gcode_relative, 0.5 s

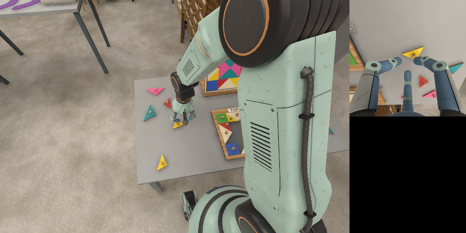R 395 113 81, 0 -2 -100, 56 83 -2, 31, tips 0 -24 146, 20 12 146, -20 12 147. Base. Head -8 60. Camera 38 201 722, 49 -7 -87, -14 -99 0

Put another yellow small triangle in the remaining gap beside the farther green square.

G91 G1 X5.1 Y15.3 Z-21.9 A0.0 B0.1 C3.4 S31.1
